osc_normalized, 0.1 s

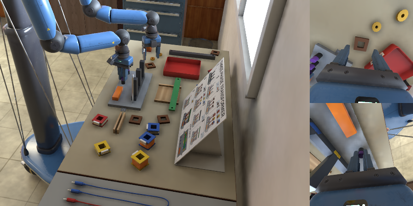R 368 24 835, 0 0 -100, -97 26 0, 16. L 471 256 848, 0 0 -100, 88 48 0, 68. Base. Camera 719 -1241 1672, -11 79 -61, 98 17 4

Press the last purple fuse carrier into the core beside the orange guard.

[0.000, 0.000, 0.000, 0.000, 0.000, 0.000, 1.00, 0.000, 0.000, 0.000, 0.000, 0.000, 0.000, -0.45, 0.000, 0.000, 0.000]
